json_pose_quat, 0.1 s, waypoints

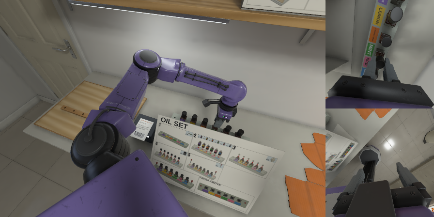R 310 -279 1242, 0 0 -100, 0 -100 0, 94. L 543 209 974, 0 0 -100, 80 60 0, 24. Base. Head 53 50. Camera 96 61 1539, 39 51 -77, 80 -60 0
{"right": {"position": [0.310, -0.279, 1.242], "rotation": [0.000, -1.000, 0.000, 0.000], "gripper": 0.094}, "left": {"position": [0.543, 0.209, 0.974], "rotation": [0.000, 0.450, 0.893, 0.002], "gripper": 0.024}, "base": [0.000, 0.000, 0.000], "head": [0.926, 0.872]}

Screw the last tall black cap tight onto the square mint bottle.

{"right": {"position": [0.310, -0.280, 1.241]}, "left": {"position": [0.540, 0.209, 0.970], "rotation": [0.000, 0.165, 0.986, 0.002], "gripper": 0.014}, "head": [0.912, 0.870]}
